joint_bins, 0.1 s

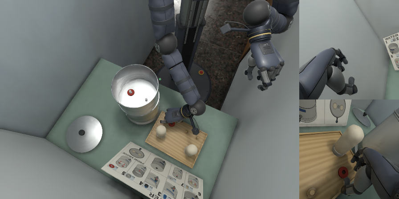R joints 18 -1 -25 49 -26 -86 124, 454 -215 36, 0 0 -100, -8 -100 1, 29, tips 16 17 107, 16 77 107, 6 44 74, -10 40 66, -21 40 59. L joints 16 12 -52 133 -32 -90 45, 459 39 442, 50 0 -86, -86 0 -50, 25, tips 17 -19 107, 16 -75 108, 6 -44 74, -10 -40 66, -21 -39 59. Torso joints 940. Base. Camera 658 -307 995, -35 -1 -94, 14 99 -6

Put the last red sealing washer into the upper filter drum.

128 128 128 128 128 128 128 77 128 128 128 128 128 128 128 128 128 128 128 128 128 128 128 128 128 128 128 128 128 128 66 128 128 128 128 128 128 128 128 128 128 128 128 128 128 128 128 128 128 128
